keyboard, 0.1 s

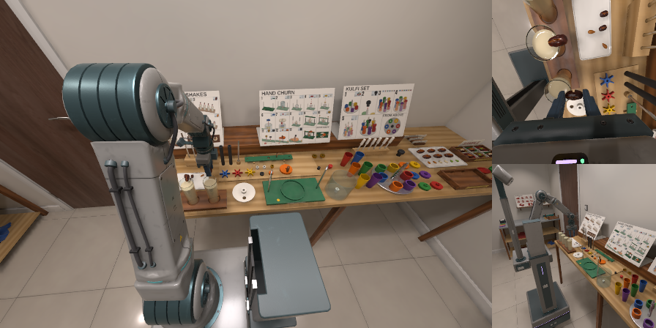R -156 549 484, 0 100 0, 3 0 100, 33. Base. Head -95 47. Camera 736, 0 73 69, 100 0 0

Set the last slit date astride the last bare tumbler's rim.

> d1 f1 s2 q2 x2
